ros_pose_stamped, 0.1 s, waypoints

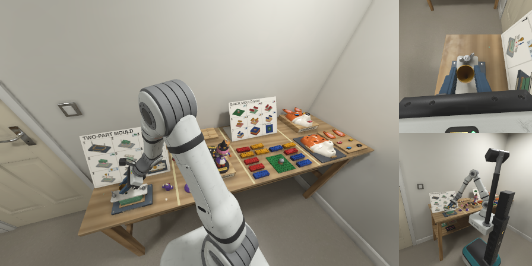R 437 335 119, -1 75 -66, 100 1 0, 31. Base. Camera 3 119 715, 72 -29 -63, -37 -93 0
pose: {position: {x: 0.4374, y: 0.3350, z: 0.1194}, orientation: {x: -0.640, y: -0.648, z: -0.291, w: 0.294}}
gripper: {position: 0.0308}
base: {forward: 0.0000, left: 0.0000, turn_left: 0.000}

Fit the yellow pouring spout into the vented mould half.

pose: {position: {x: 0.4376, y: 0.3351, z: 0.1182}, orientation: {x: -0.640, y: -0.648, z: -0.291, w: 0.294}}
gripper: {position: 0.0270}
